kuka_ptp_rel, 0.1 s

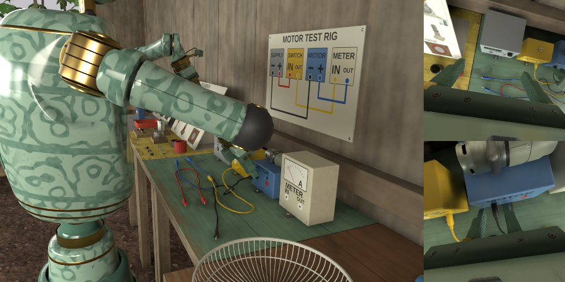R joints 74 24 -92 108 66 -101 -61, 499 -58 56, 53 0 -85, 0 -100 1, 34. L joints 89 65 -70 136 106 -111 -77, 441 256 253, 49 0 -87, -2 -100 0, 110. Torso joints 327. Base. Camera 44 -893 406, 35 90 -26, 93 -36 0

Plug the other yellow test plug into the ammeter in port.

R: PTP_REL {A1 1.02, A2 0.78, A3 0.26, A4 2.69, A5 1.41, A6 -0.71, A7 -0.81}
L: PTP_REL {A1 -0.02, A2 -0.04, A3 -0.01, A4 -0.07, A5 -0.02, A6 0.01, A7 -0.04}
